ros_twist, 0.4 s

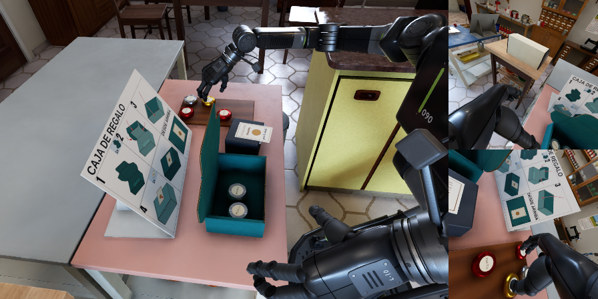R 552 -447 110, 18 -25 -95, 82 57 0, 64, tips 15 7 124, 24 87 126, 6 86 125, -10 40 66, -22 40 59. L 440 247 337, 33 -65 -68, -76 -61 21, 96, tips 15 12 123, 21 -106 124, 4 -106 125, -13 -107 122, -28 -104 102. Base. Camera 523 415 687, -1 -70 -71, -100 3 -2

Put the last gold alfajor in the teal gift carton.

right_twist: {linear: {x: 0.050, y: -0.147, z: -0.052}, angular: {x: -0.01, y: -0.01, z: 0.05}}
right_gripper: {position: 0.065}
right_thumb: {thumb_x: 0.000, thumb_y: 0.000, thumb_z: 0.000}
right_index: {index_x: 0.000, index_y: 0.000, index_z: 0.000}
right_middle: {middle_x: 0.000, middle_y: 0.000, middle_z: 0.000}
right_ring: {ring_x: 0.000, ring_y: 0.000, ring_z: 0.000}
right_little: {little_x: 0.000, little_y: 0.000, little_z: 0.000}
left_twist: {linear: {x: 0.001, y: 0.000, z: 0.000}, angular: {x: 0.00, y: 0.00, z: 0.00}}
left_gripper: {position: 0.096}
left_thumb: {thumb_x: 0.000, thumb_y: 0.000, thumb_z: 0.000}
left_index: {index_x: 0.000, index_y: 0.000, index_z: 0.000}
left_middle: {middle_x: 0.000, middle_y: 0.000, middle_z: 0.000}
left_ring: {ring_x: 0.000, ring_y: 0.000, ring_z: 0.000}
left_little: {little_x: 0.000, little_y: 0.000, little_z: 0.000}
cmd_vel: {linear: {x: 0.000, y: 0.000}, angular: {z: 0.000}}
